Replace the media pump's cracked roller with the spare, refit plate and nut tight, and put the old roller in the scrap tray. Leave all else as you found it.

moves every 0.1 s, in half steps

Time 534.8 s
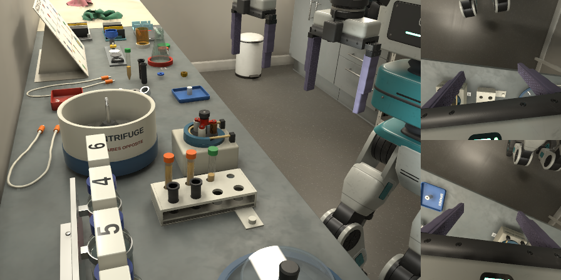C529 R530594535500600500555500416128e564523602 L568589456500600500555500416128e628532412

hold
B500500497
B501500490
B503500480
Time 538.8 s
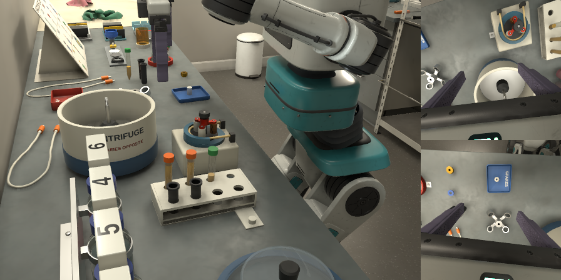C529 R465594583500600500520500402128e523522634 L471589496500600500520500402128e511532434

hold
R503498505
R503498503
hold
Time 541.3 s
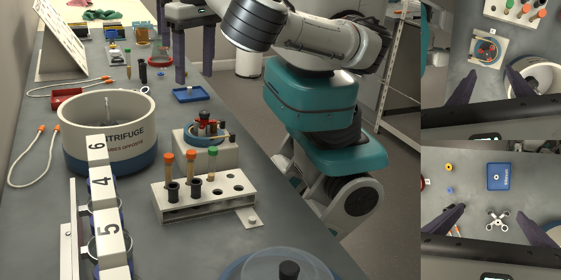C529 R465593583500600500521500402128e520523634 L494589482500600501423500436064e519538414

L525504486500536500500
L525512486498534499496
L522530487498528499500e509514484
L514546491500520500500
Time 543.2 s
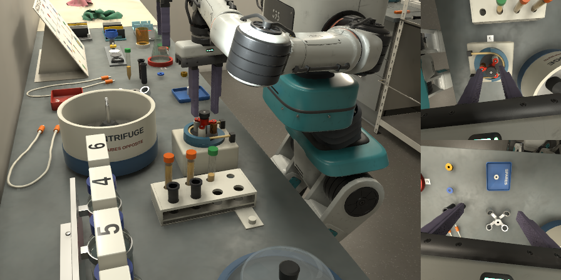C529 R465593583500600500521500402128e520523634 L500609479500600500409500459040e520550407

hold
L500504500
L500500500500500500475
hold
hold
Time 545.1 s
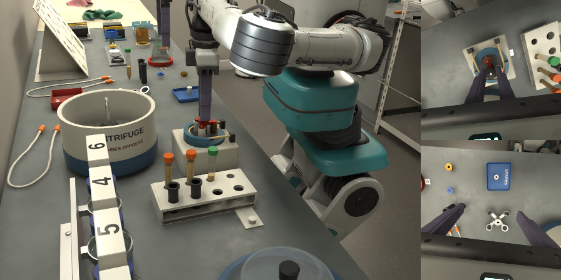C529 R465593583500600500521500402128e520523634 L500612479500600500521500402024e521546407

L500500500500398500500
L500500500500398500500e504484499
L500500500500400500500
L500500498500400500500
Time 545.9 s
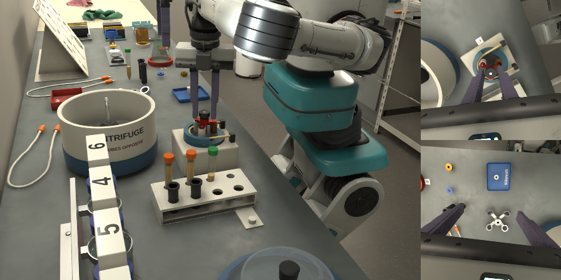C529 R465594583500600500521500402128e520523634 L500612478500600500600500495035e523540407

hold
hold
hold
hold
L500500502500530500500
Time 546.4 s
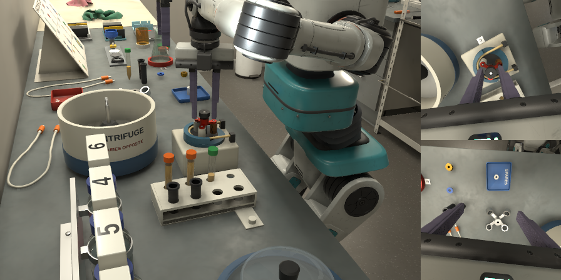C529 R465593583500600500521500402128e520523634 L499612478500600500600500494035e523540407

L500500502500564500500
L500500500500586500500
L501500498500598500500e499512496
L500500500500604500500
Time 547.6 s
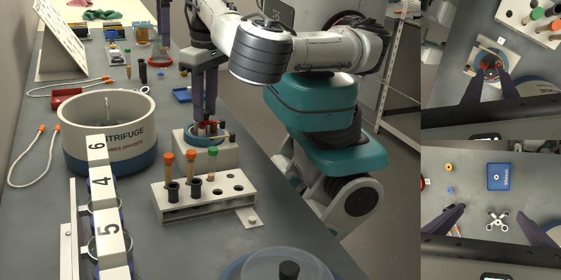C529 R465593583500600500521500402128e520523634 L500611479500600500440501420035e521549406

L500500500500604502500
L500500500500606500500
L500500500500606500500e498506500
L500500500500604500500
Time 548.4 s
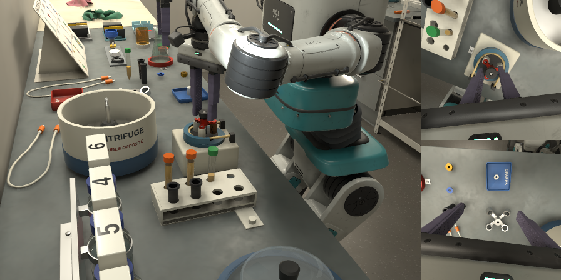C529 R465593583500600500521500402128e520522634 L500611479500600500428500569035e520555407

L500502500500606500500
L500500500500604500500
L500500500500604500500
L500500500500604502500
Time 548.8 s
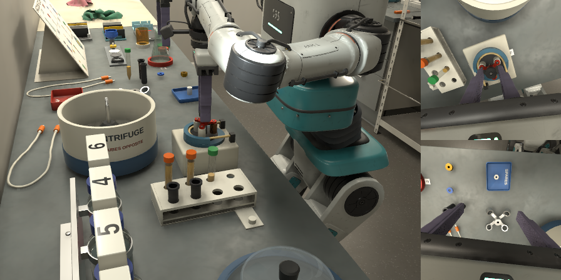C529 R465593583500600500521500402128e520523634 L500611479500600500499500600035e519557407

L500500500500604502500e500506500
L500500500500606500500
L500500500500604500500
L500500500500592500500
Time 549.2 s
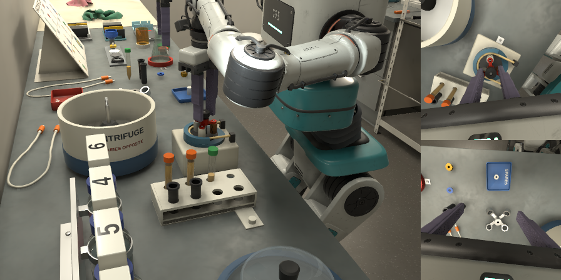C529 R465593583500600500521500402128e520522634 L500611479500600500569500572035e519559407

L500500500500574500500
L500500500500542500500
L500500500500514500500
hold
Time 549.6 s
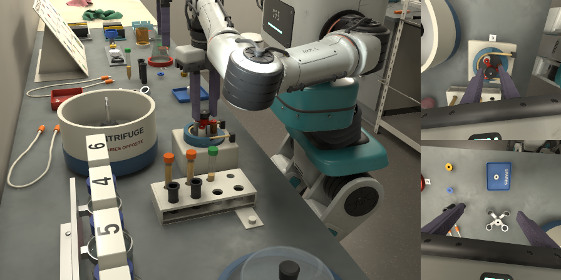C529 R465593583500600500521500402128e520522634 L500611479500600500586500551035e519560408

L500500500500500500480
hold
hold
hold
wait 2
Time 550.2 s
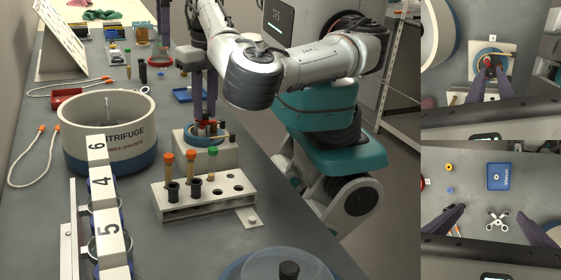C529 R465593583500600500521500402128e520522634 L500612479500600500586500551024e519560408

L500500500500494500500
L500500500500466500500e500490502
L500500500500434500500
L500500500500410500500
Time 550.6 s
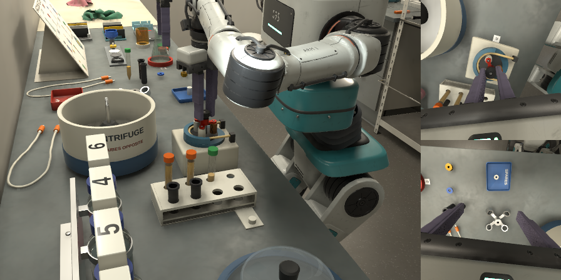C529 R465594583500600500521500402128e520523634 L500611479500600500570500571024e519559407

L500500500500398500500
L500500500500392500500
L500500500500392500500e502484500
L500500500500392500500
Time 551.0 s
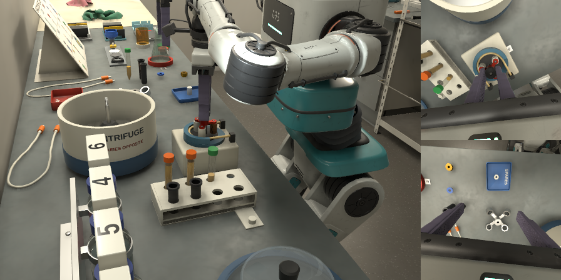C529 R465593583500600500521500402128e520523634 L500611479500600500499500600024e519557407

L500500500500392500500
L500500498500392500500
L500500498500392500500
L500500498500390500500e503486497
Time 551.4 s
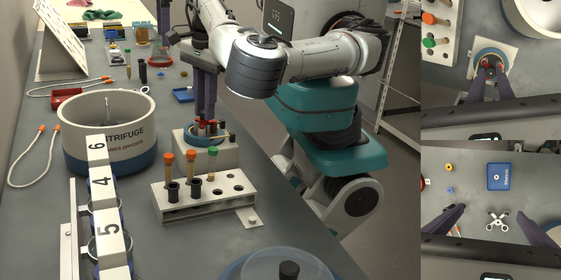C529 R465594583500600500521500402128e520523634 L500611479500600500426500567024e520555407

L500500498500390500500
L500500498500392500500
L500500498500392500500
L500500498500392500500e504482499
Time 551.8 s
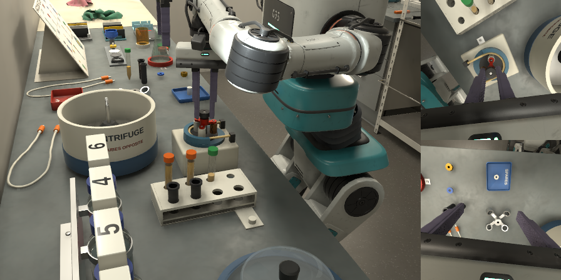C529 R465593583500600500521500402128e520523634 L499611479500600500400500492024e520552407

L500500498500392500500
L500500498500392500500
L501500498500392500500
L501500498500390500500
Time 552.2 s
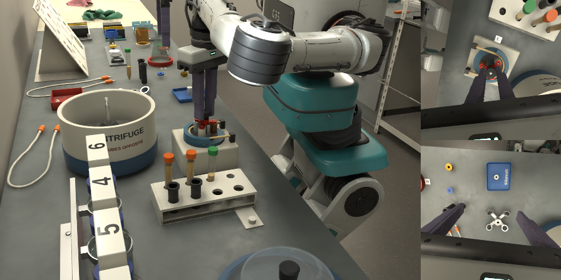C529 R465594583500600500521500402128e520523634 L499611479500600500438500422024e521549407

L501500498500390500500e504484499
L502500500502392500500
L502500500502392500500
L502500500500392500500e504484499
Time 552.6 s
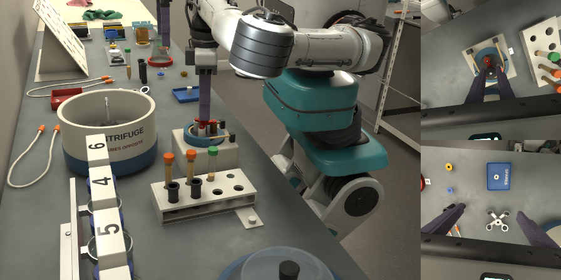C529 R465593583500600500521500402128e520523634 L499611479500600500515500401024e521546407

L502500500500392500500
L502500500502392500500
L502500500502392500500e506482501
L502500500500392500500
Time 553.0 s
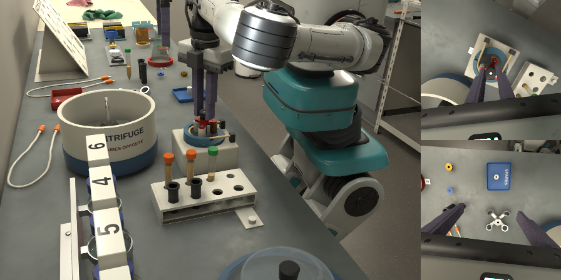C529 R465594583500600500521500402128e520523634 L499611479500600500583500444024e522543407

L500500500500398500511
L500500500500424500500
L500500500500454500500
L500500500500478500500
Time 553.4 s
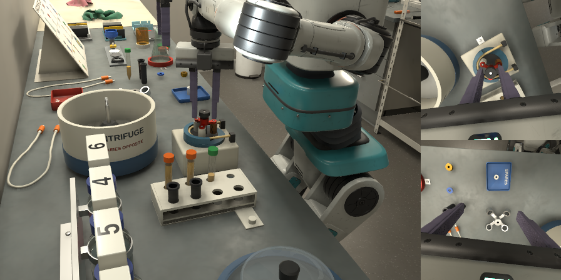C529 R465593583500600500521500402128e520523634 L500611478500600500600500498035e523541407

hold
hold
hold
hold
L500500500500532500500
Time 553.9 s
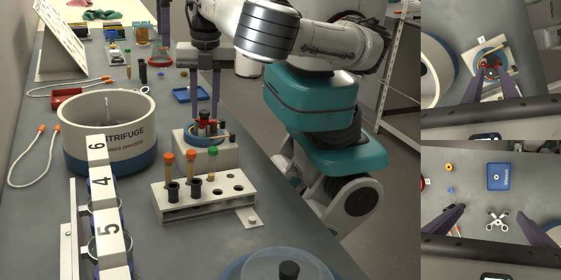C529 R465593583500600500521500402128e520523634 L500611478500600500600500498035e523540407

L500500500500566500500
L500500500500588500500e498506500
L500500500500600500500
L500500500500604500500
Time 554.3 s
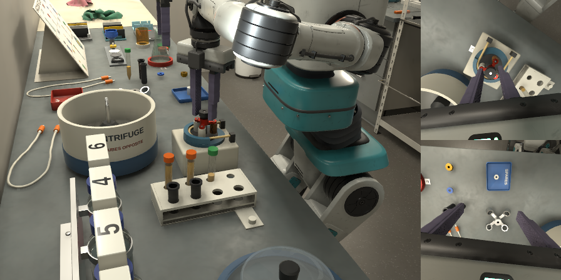C529 R465593583500600500521500402128e520523634 L500611479500600500576500435035e522542407

L500500500500606500500
L500500500500606500500
L500500500500606500500
L500502500500606500500e497508503
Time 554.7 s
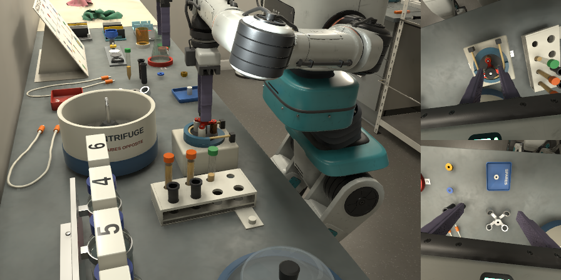C529 R465593583500600500521500402128e520523634 L500611479500600501506501400035e521547406

L500500500498606500500
L500500500498606500500
L500500500500606500500
L500500500500606500500
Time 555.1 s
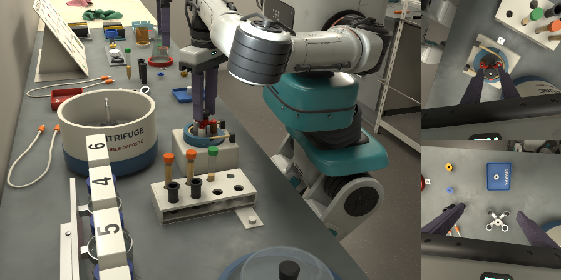C529 R465593583500600500521500402128e520522634 L499611478500600500433500426035e521549407

L500500500500606500500e498510500
L500500500500608500500
L500500500500606500500
L500500500500606500500
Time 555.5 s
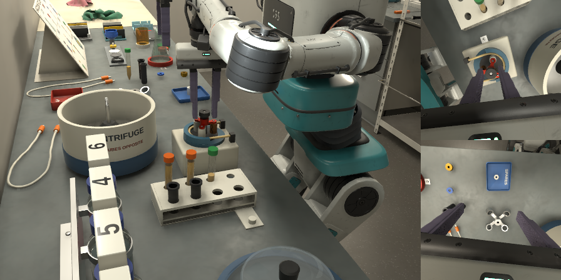C529 R465593583500600500521500402128e520523634 L500611479500600500401500488035e520552407

L500500500500606502500e500504500
L500500500500606500500
L500500500500606500500
L500502500500606500500
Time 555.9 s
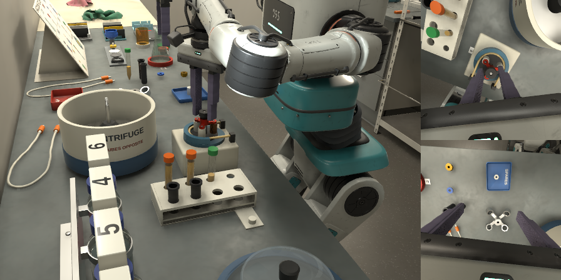C529 R465593583500600500521500402128e520522634 L499611479500600500429500570035e520554407

L500500500500606502500
L500500500500608500500e500508498
L500500500500608500500
L500500500500606500500
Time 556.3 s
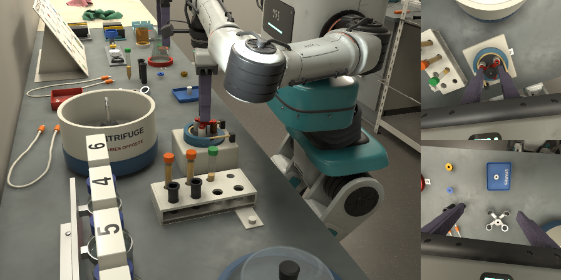C529 R465593583500600500521500402128e520522634 L500611479500600500502500600035e519557407

L500500500500606500500
L500500500500606500500e499504502
L500500500500604500500
L500500500500592500500
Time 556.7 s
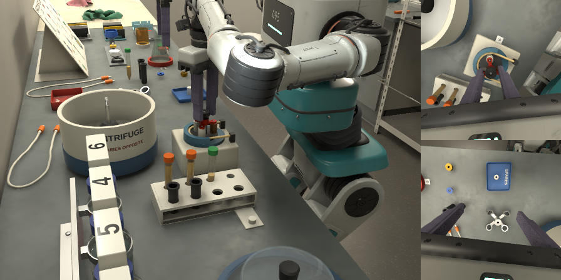C529 R465594583500600500521500402128e520523634 L500611479500600500566500575035e519558408

L500500500500576500500
L500500500500544500500
hold
L500500500500502500500
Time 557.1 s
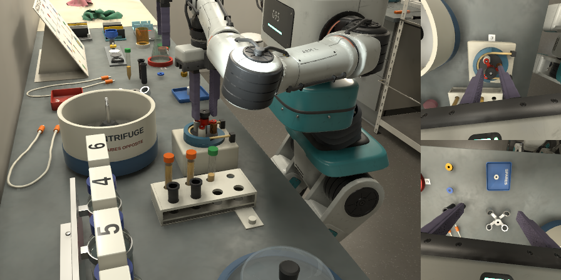C529 R465593583500600500521500402128e520523634 L499611479500600500588500547035e519560408

L500500500500500500480
hold
hold
hold
hold
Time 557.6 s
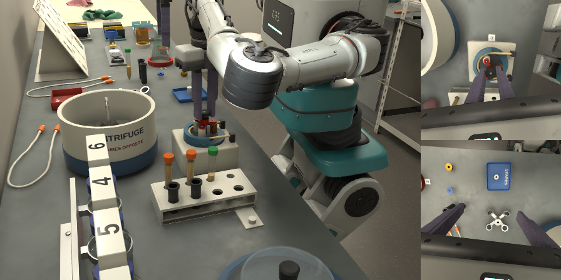C529 R465593583500600500521500402128e520523634 L500611479500600500588500547024e519560408

hold
L500500500500494500500
L500500500500466500500
L500500500500434500500
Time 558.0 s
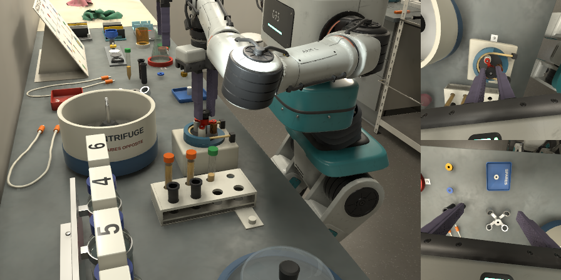C529 R465593583500600500521500402128e520523634 L500611479500600500578500562024e519559408

L500500500500410500500e503490495
L500500500500396500500
L500500500500392500500
L500500500500392500500e502486500
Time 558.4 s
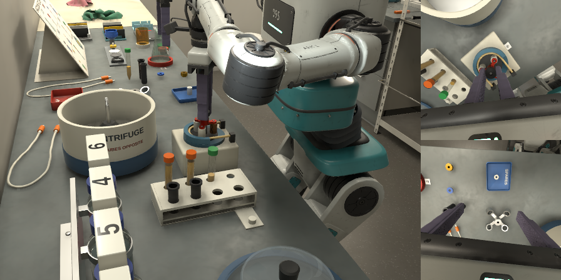C529 R465593583500600500521500402128e520522634 L500611479500600500513500599024e519558408

L500500500500390500500
L500500500500390500500
L500500500500392500500
L500500498500392500500e505486495
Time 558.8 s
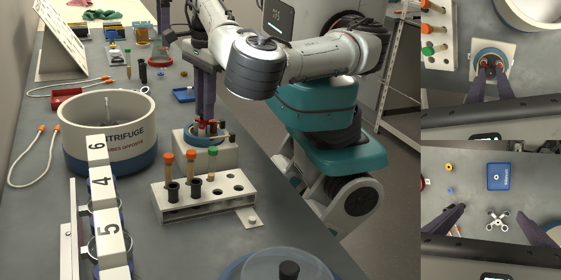C529 R465593583500600500521500402128e520522634 L500611479500600500436500577024e519555407

L500500498500390500500
L500500498500390500500
L500500498500390500500
L500500498500392500500e502486501
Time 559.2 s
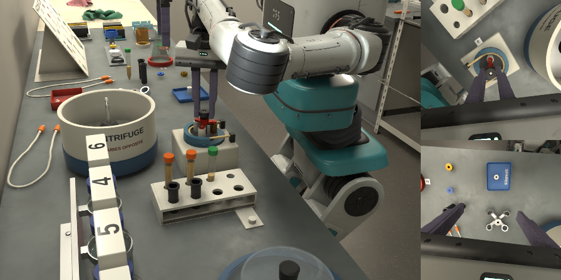C529 R465593583500600500521500402128e520522634 L499611479500600501400500504024e520553407

L500500498500392500500
L500500498500390500500
L500500498500390498500
L500500498500392498500e502482501
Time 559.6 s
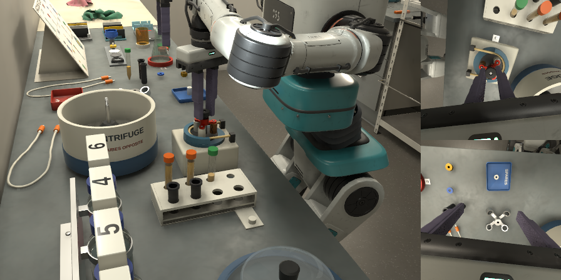C529 R465593583500600500521500402128e520523634 L499611479500600500429500430024e521550407

L501500498500392500500
L502500500500390500500
L502500500500390498500
L502500500500392498500
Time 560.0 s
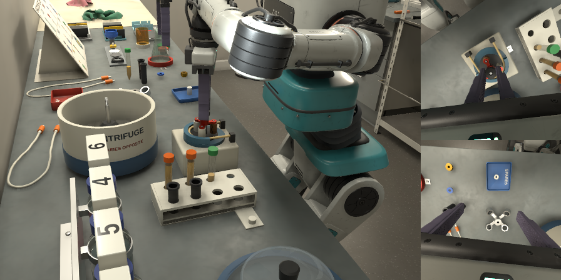C529 R465593583500600500521500402128e520523634 L499611479500600500493500400024e521547407

L502500500500392500500e504480501
L502500500500390500500
L502500500500390498500
L500500500502392500500
